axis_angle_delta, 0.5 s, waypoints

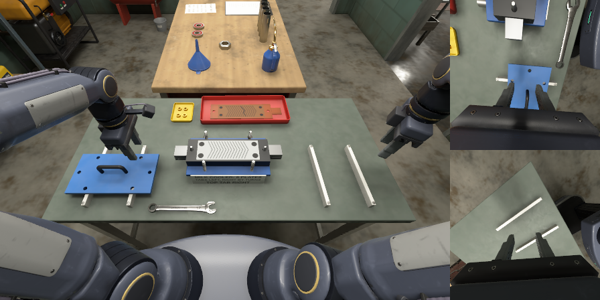R 360 -429 1016, 0 0 -100, -87 50 0, 45. L 383 264 971, 0 -1 -100, -100 0 0, 45. Base. Head 0 55. Camera 44 0 1453, 57 0 -82, 0 -100 0

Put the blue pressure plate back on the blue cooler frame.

right position: 0.0 0.0 0.0
left position: -1.4 10.3 -3.9; rotation: 1.00 0.08 0.03 0.5
base: 0.0 0.0 0.0
